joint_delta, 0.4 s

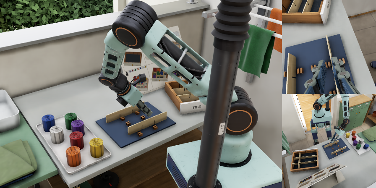R joints -69 46 -41 113 -12 41 116, 447 104 94, 19 -58 -79, -95 -31 -1, 16. Torso joints 386. Base. Camera -555 484 816, 81 -29 -51, -33 -94 1

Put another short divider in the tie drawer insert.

R497502505489514519507500 B500500500
